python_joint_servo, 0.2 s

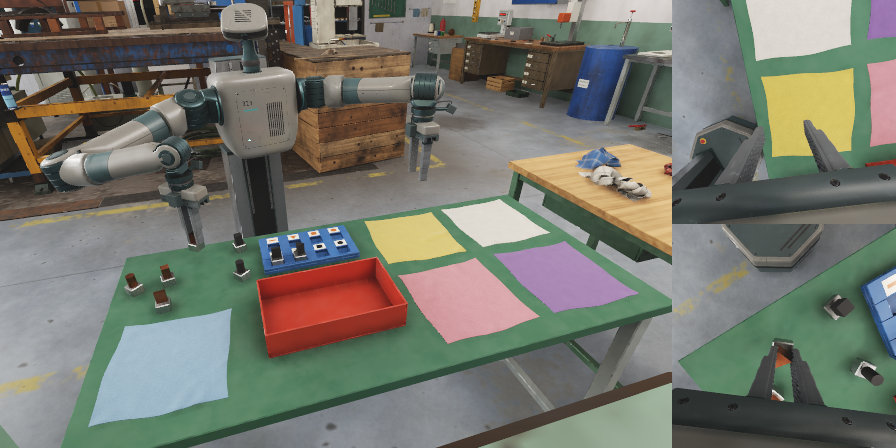R joints 61 67 -57 128 -96 101 -70, 459 -364 77, 0 0 -100, 79 61 0, 21. L joints 94 48 -81 95 93 -101 -56, 632 311 188, 0 0 -100, 97 -24 0, 63. Torso joints 638. Base. Camera 1463 -445 653, -76 41 -51, 49 87 -3
right.servo_j([1.062, 1.170, -0.996, 2.230, -1.668, 1.763, -1.229])
right.gripper.move(0.021)
left.servo_j([1.633, 0.831, -1.408, 1.656, 1.631, -1.769, -0.983])
left.gripper.move(0.063)
torso.move(0.638)
base.move(0.000, 0.000, 0.000)

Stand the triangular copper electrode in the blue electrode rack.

right.servo_j([1.181, 1.093, -0.994, 2.217, -1.580, 1.864, -1.091])
right.gripper.move(0.000)
left.servo_j([1.635, 0.831, -1.408, 1.654, 1.632, -1.771, -0.984])
torso.move(0.637)
